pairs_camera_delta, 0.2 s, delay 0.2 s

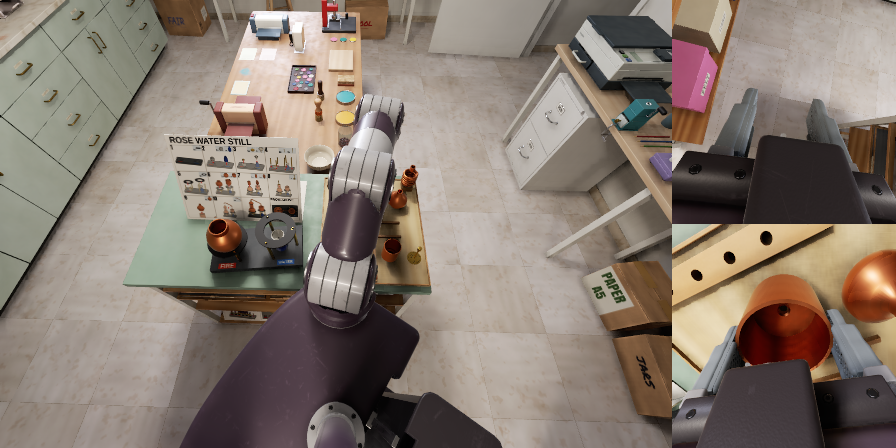R 125 -119 1000, 1 50 87, 97 22 -13, 83. L -563 453 468, -70 36 62, -1 -87 50, 52. Base. Head -55 60. Camera 877, 0 -50 -86

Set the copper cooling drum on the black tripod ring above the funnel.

R: position x=-7 y=-9 z=-23 rotation rx=-0.1 ry=-0.5 rz=-0.9 grip=-10 | L: position x=+0 y=-1 z=+0 | base forward=+0 left=+0 turn_left=+0.0
